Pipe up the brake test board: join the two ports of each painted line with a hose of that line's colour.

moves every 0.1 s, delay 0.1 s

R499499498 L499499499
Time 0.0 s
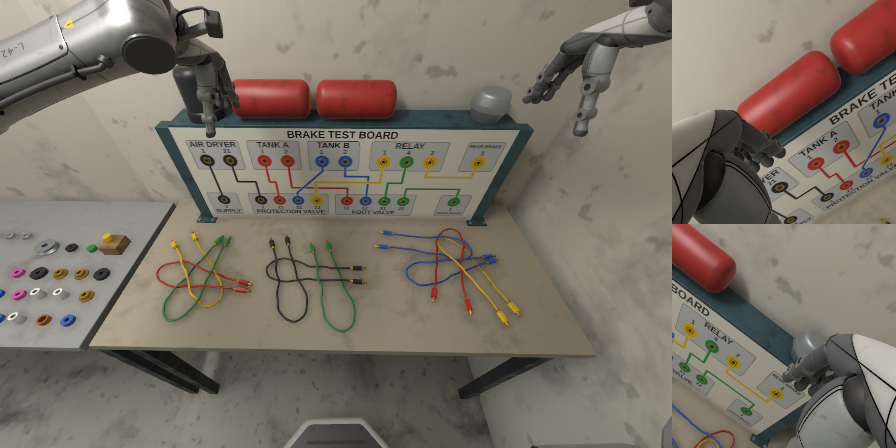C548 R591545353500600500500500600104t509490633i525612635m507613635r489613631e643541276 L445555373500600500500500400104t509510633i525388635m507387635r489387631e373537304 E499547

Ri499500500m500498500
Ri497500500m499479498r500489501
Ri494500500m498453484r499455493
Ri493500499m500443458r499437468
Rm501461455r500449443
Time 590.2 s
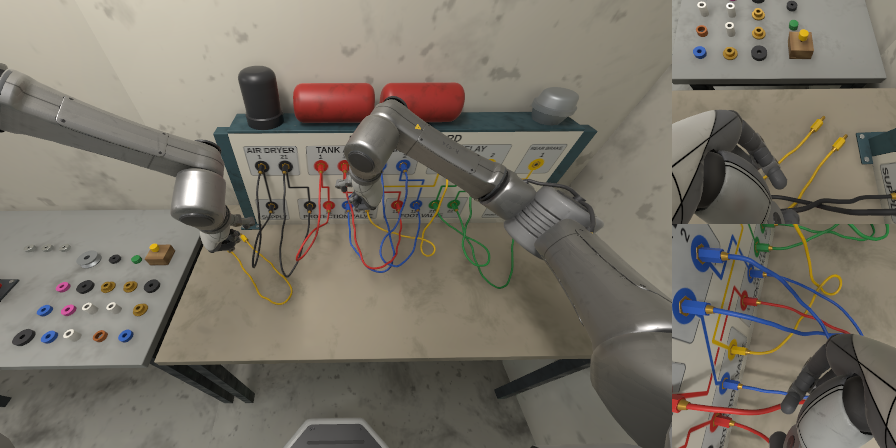C548 R508609372444565552572569492009t517533622i518569624m507547580r489544571e591579319 L441621355538571559579442519011t516469622i518430624m507453580r489457571e386512308 E499547

R492510444499496504500e512504493 L482521510498486514500
R492511444499497504500 L482524510497486513500
R491512444499496505500 L481526511497486513500
R489513445499496505500 L481527512497487513500
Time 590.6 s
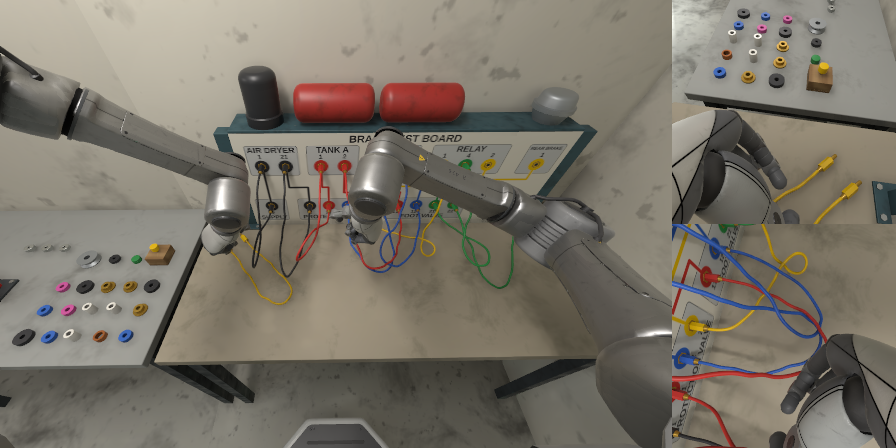C548 R504614347438561549568573496009t517533622i518569624m507547580r489544571e596584315 L431633361509579561583460540011t516469622i518430624m507453580r489457571e399521319 E499547

R489513447499495505500 L482528512496487513500
R491511458499495505500 L484530512496487513500
R494508471499496505500 L485531513496487513500
R497504484 L486531514495487513500
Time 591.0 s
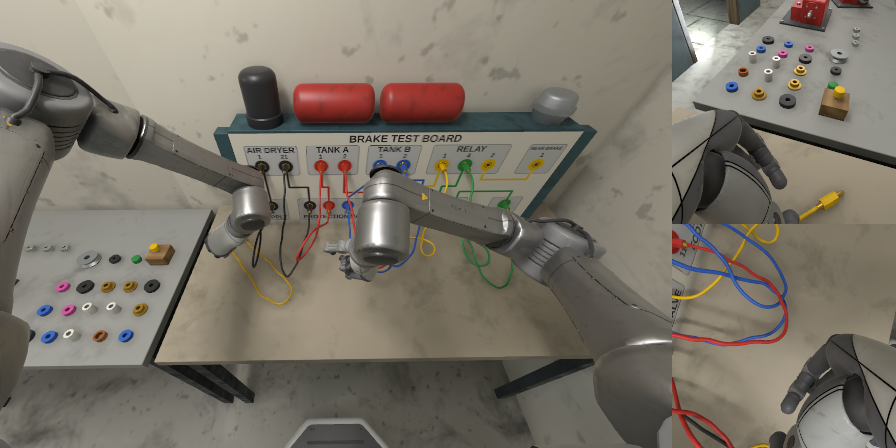C548 R500618330431557545563578499009t517533622i518569624m507547580r489544571e596592311 L423646366483581555580478557011t516469622i518430624m507453580r489457571e410535326 E499547

L488532514495487512500
R500499498500499501500 L491533513495487512500
L494532512495488511500
L497528510496492507500
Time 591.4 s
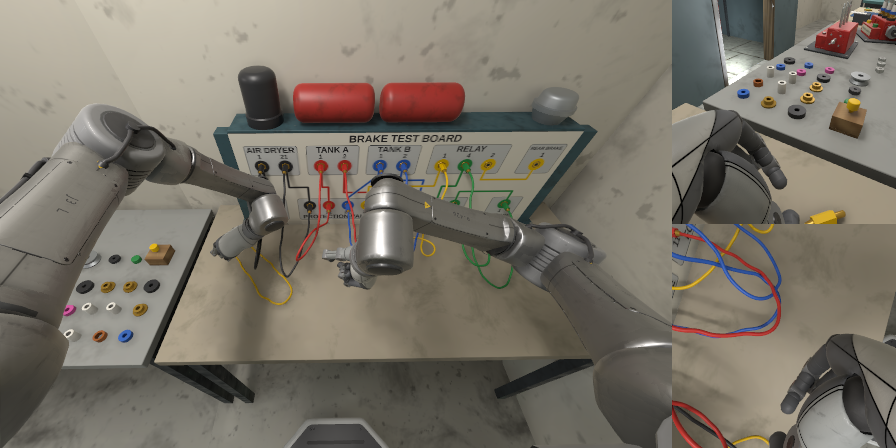C548 R499619328429556544562579500009t517533622i518569624m507547580r489544571e597592310 L418659372459581543570497572011t516469622i518430624m507453580r489457571e422555329 E499547

R500499499 L498522507499496503500
L498512503
hold
hold
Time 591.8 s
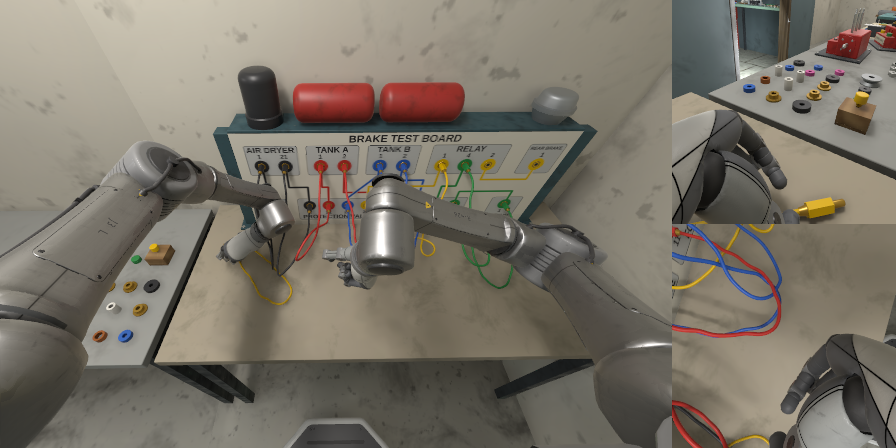C548 R499619328429555544562579500009t517533622i518569624m507547580r489544571e597592310 L417666374455580540567500575011t516469622i518430624m507453580r489457571e426563329 E499547

hold
L500499499500500501500
hold
R500500499 L500499499
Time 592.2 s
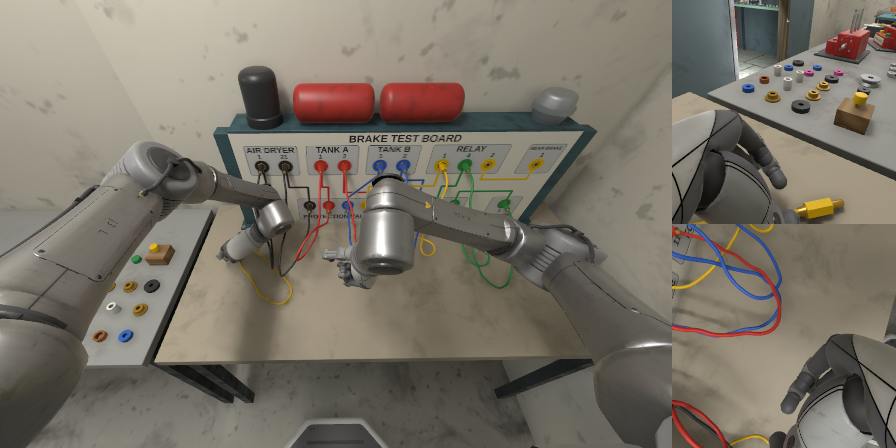C548 R499619328429555544562579500009t517533622i518569624m507547580r489544571e597592310 L417666374455580540567500574011t516469622i518430624m507453580r489457571e426563329 E499547

R499500499
R499500499
hold
hold
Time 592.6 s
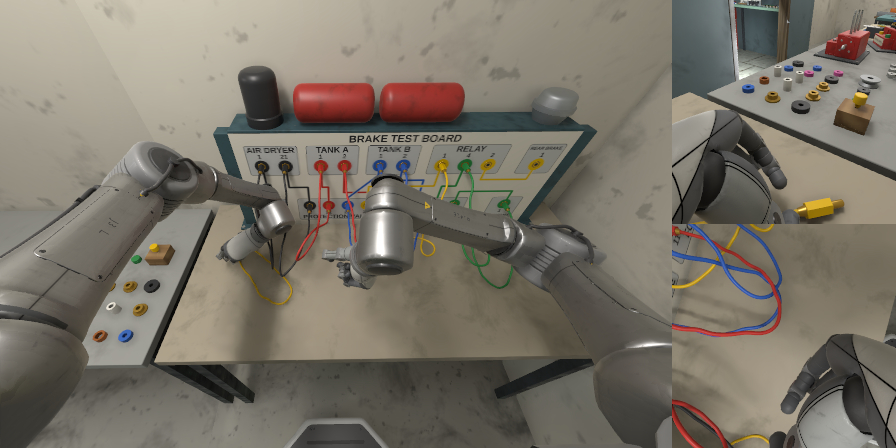C548 R499619328429555544562579500009t517533622i518569624m507547580r489544571e597592310 L417665374455580541567500574011t516469622i518430624m507453580r489457571e426563329 E499547

hold
hold
L492505507499503499500
L484511515498505498500
L484515513498504498500
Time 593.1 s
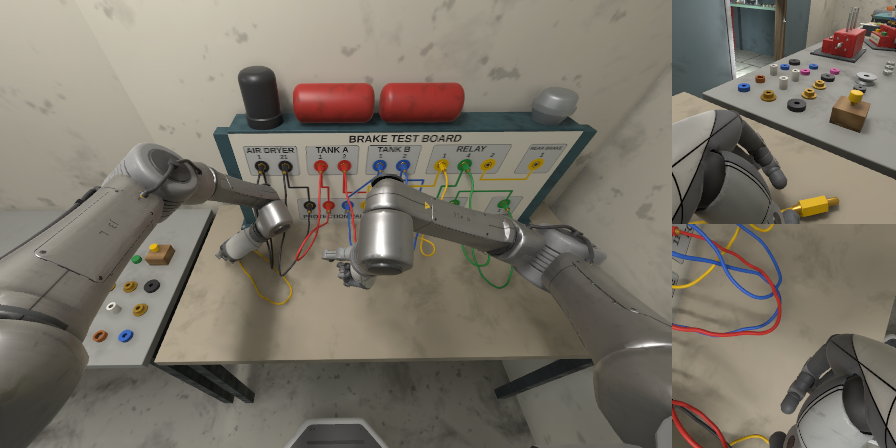C548 R499619328429555544561579500009t517533622i518569624m507547580r489544571e596592310 L415667376457580541569500573011t516469622i518430624m507453580r489457571e426564329 E499547

L490515507
L496512503
L499510500
L501505499
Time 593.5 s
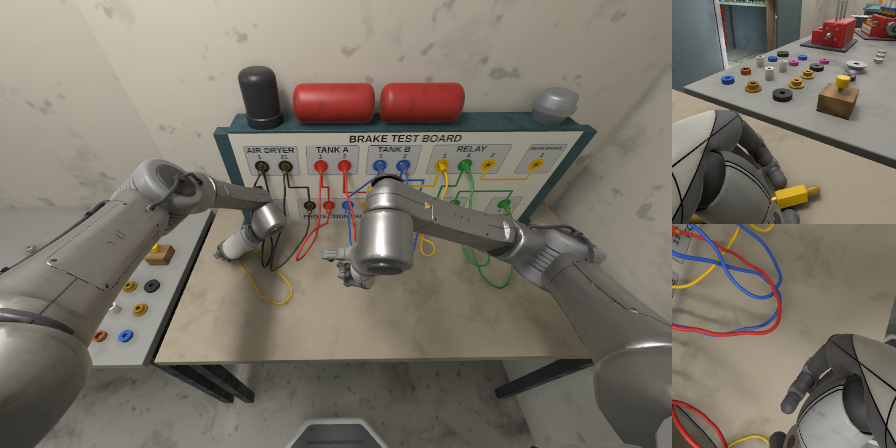C548 R499619328429555544562579500009t517533622i518569624m507547580r489544571e597592310 L412673380459582541570500571011t516469622i518430624m507453580r489457571e426570327 E499547

Li500499500
Lt500497500i500504500
Lt500496500i500505500
hold
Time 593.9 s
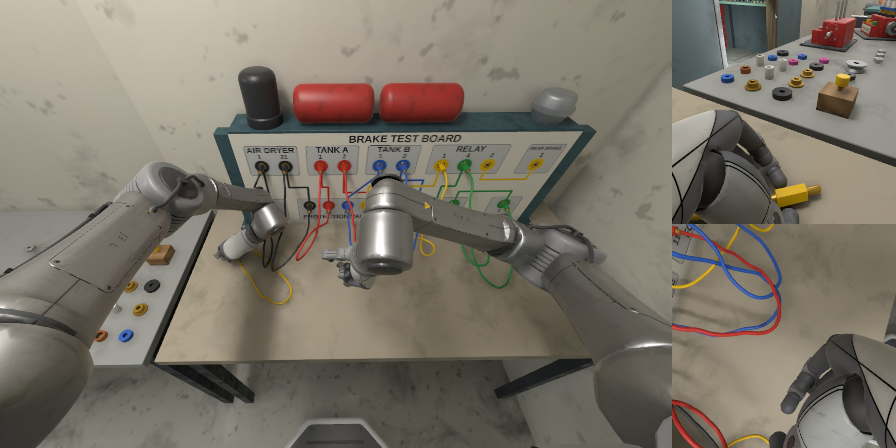C548 R499619329429555544561579500009t517533622i518569624m507547580r489544571e597592310 L412673380459581541570500571009t517467622i518432623m507453580r489457571e426571328 E499547

Lt500496501i500504501
Li500500501
Lt500497499i501503498
Lt501490496i502511494m500500497r500499498
Lt501483493i503518490r500500497
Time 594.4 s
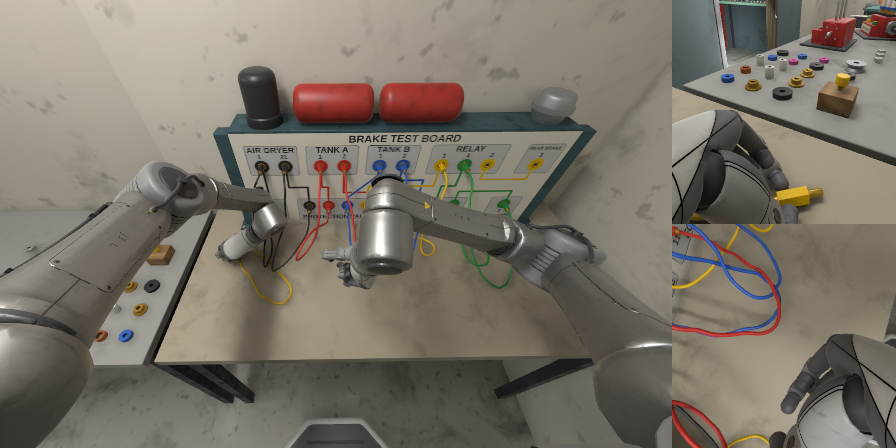C548 R499619329429555544561579500009t517533622i518569624m507547580r489544571e596592310 L412673380459581541571500571004t517464622i519435623m507453580r489457571e426571328 E499547

L499500498t502481493i504519490m500500496r500500497
L499496498t502481494m500500497r500500497
L499490498t502482493m500500497r500500497
L500483498t501485494i503514493m500500497r500500497
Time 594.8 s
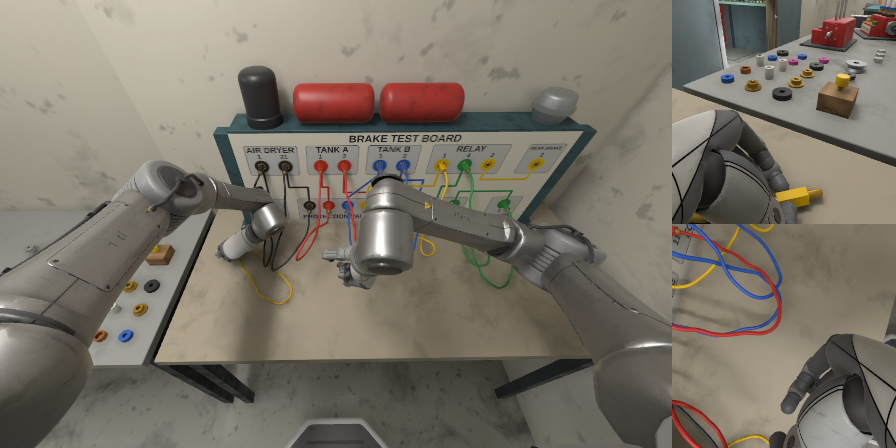C548 R499619329429555544562579500009t517533622i518569624m507547580r489544571e597592310 L412673379459582541571500571001t518463621i519438622m507453575r489456567e426571327 E499547

L500478499t501486495i503512494m500500497r500499497
L500475499t500492497i501507497m500500497r500499497
L500479499t500493498i500506498m500500497r500499497
L501488499t501493498m500500497r500499497
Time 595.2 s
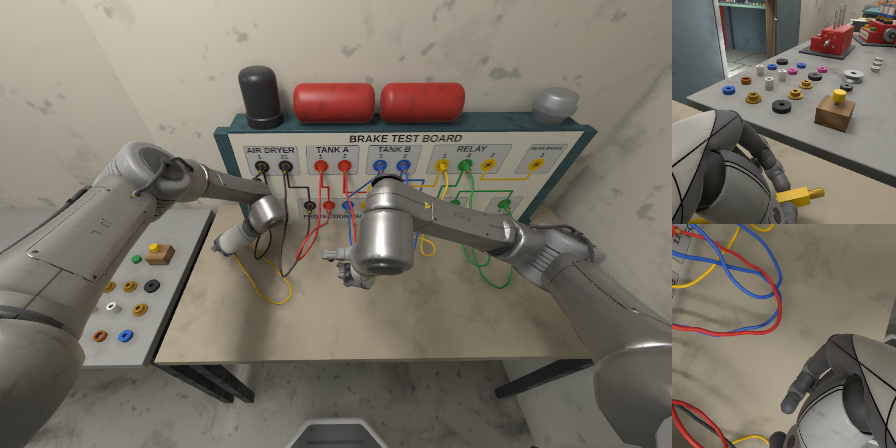C548 R499619328429555544562579500009t517533622i518569624m507547580r489544571e597592310 L412663379459581541571500571002t518463622i519438622m507453571r489455562e423561329 E499547

Lt500492497i501508496m500499497r500499498
Lt500492497r500498499
Lt500493498i501507497
Lt501492497i502508497
